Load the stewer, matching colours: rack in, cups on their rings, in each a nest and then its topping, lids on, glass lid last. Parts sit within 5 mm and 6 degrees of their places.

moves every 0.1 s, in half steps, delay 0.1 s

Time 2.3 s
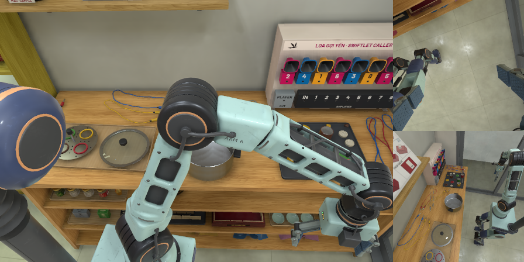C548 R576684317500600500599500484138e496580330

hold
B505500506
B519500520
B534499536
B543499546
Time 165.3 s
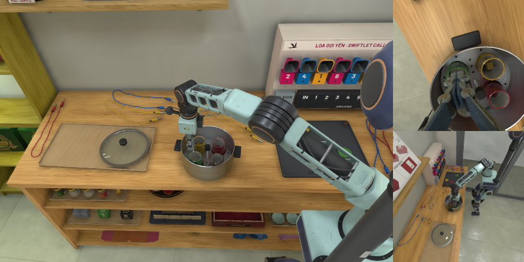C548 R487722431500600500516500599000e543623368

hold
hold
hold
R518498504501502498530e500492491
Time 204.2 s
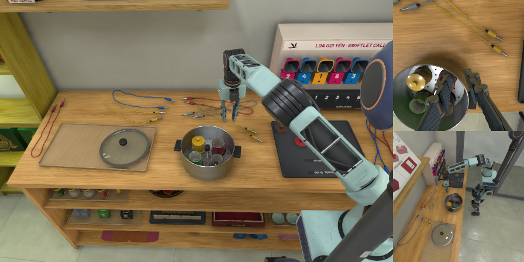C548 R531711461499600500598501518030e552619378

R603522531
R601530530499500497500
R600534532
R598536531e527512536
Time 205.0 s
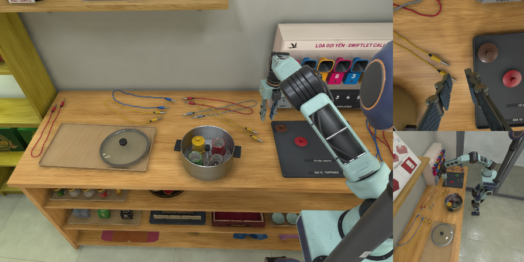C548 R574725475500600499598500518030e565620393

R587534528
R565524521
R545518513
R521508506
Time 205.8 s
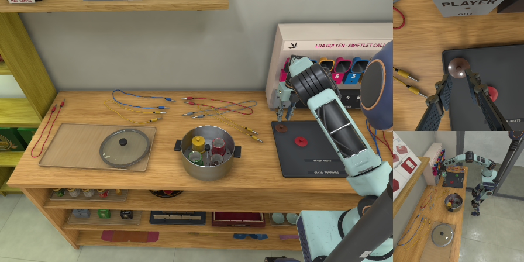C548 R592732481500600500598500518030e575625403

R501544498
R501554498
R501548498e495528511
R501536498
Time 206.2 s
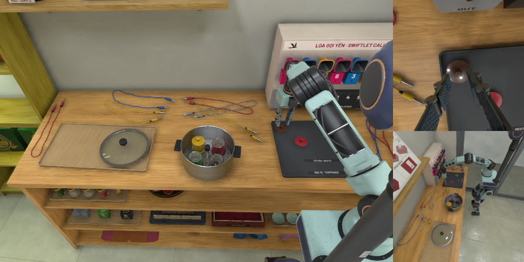C548 R593741481501600500598499518034e575628404

R500522500
R500510500
R500504500
hold
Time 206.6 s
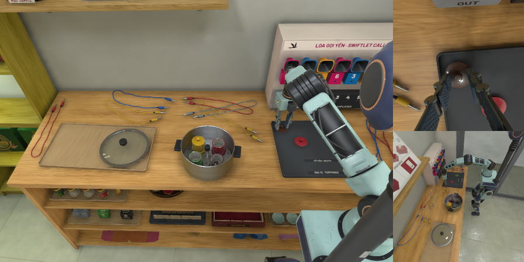C548 R593745480501600500598499518034e574632406

hold
R500484500
R500466500
R500452500
R498448499
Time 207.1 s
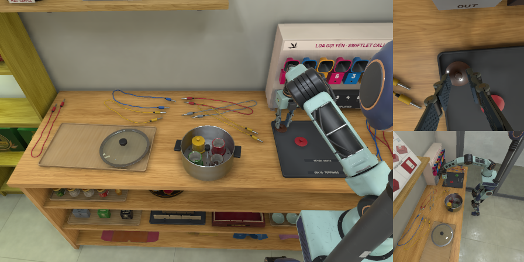C548 R593742481501600500598499518034e575630405

R498454499
R500464500
R502482501
hold
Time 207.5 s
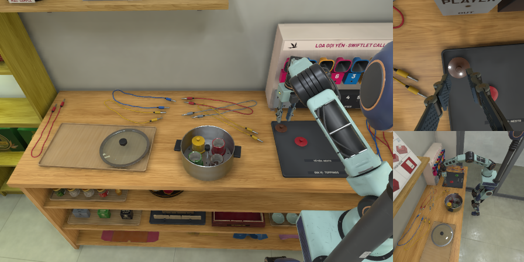C548 R592732480501600500598499518034e575624402

hold
hold
R501516498
R500532500
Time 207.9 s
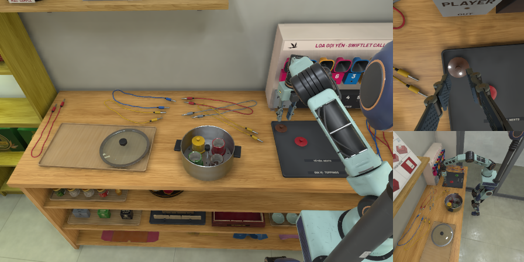C548 R593731481501600500598499518034e575624402

R500546500e494526513
R500550500e496528513
R498542499e497522510
R500530500e498518508
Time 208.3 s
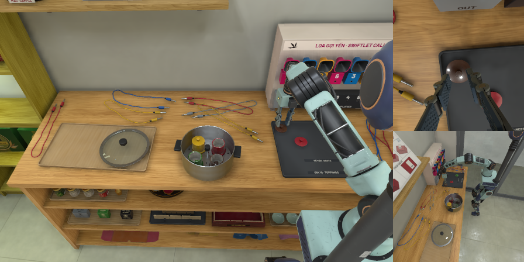C548 R593741480501600500598499518034e575629404

R500518500
R500516500
hold
R500502500
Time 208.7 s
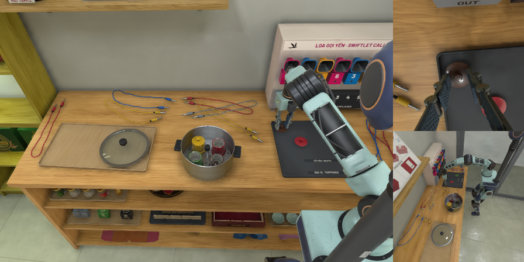C548 R593745480501600500598499518034e574632406

hold
hold
R500500500499500502479
hold
R500500500500500500500
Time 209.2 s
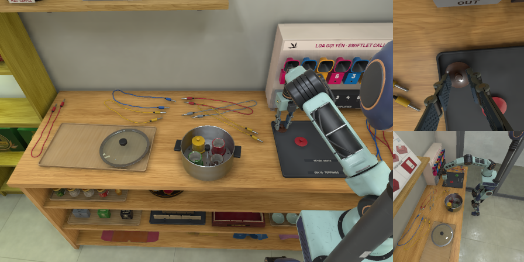C548 R593745480500600500598500518031e575632406

R500500500
R500496500
R496482496
R483464489500500500497
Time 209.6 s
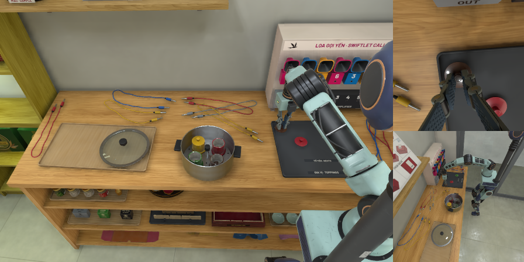C548 R593745480500600500598500518015e575631406

R460452473
R436446457
R422448445e453452438
R418454441e453458437
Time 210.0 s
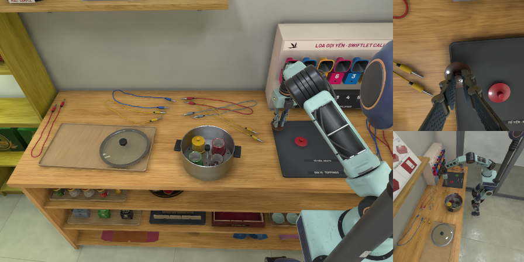C548 R585736475500600500598500518015e570623399

R416460440e458462437
R415462442e462466437
R413462441e467468437
R412464438e471470437
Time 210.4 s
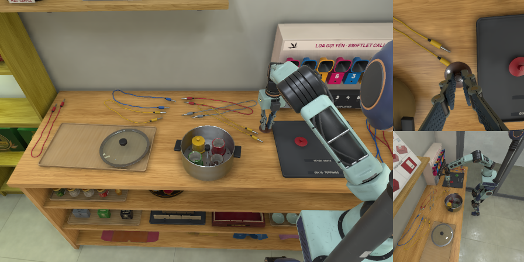C548 R567726462500600501598499518015e561614384

R412464438e474474436
R412468438e475480438
R412474438e478484442
R411478437e479488445
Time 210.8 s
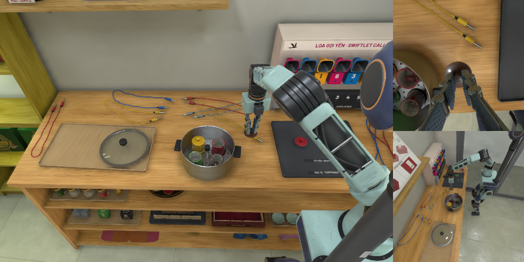C548 R548719448501600500598499518015e555608370

R409484437499500502500e478494446
R406490437
R411500440
R420508445
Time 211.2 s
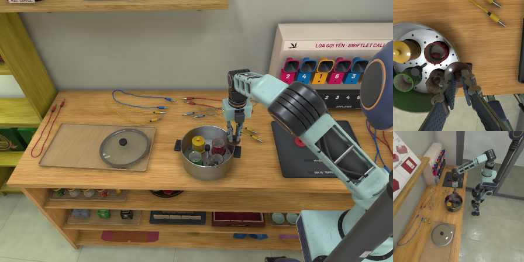C548 R528715434500600500598499518015e550607358

R438510458
R458508472
R480506486
hold
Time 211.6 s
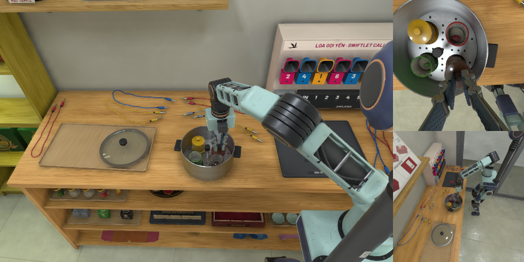C548 R515717425501600500598499518015e546608352

hold
hold
hold
R500520500
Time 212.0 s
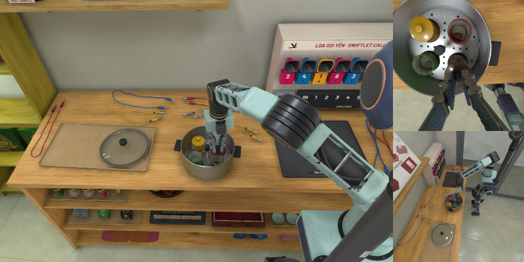C548 R514717424500600500598500518015e546608352

R500542500e484522505
R500554500
R500552500
R500540500
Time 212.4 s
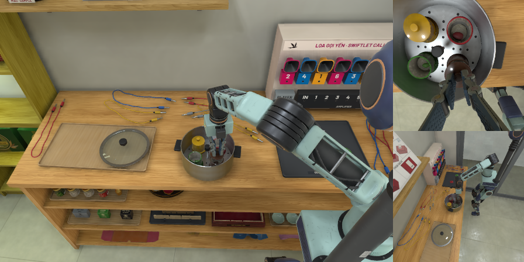C548 R514724424500600500598500518015e544612353

R500528500
hold
R500502500
hold
